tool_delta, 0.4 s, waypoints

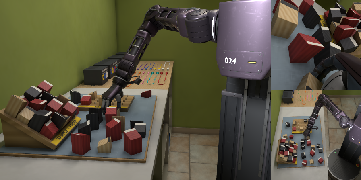R -103 360 1010, 0 100 0, -75 0 -67, 38, tips 13 12 104, 20 62 105, 6 63 105, -9 34 55, -18 33 50. Base. Camera 393, -1 25 97, 100 2 0

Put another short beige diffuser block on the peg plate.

R492490479508501517482t503533490i499485496m499487495r500500498l501500498
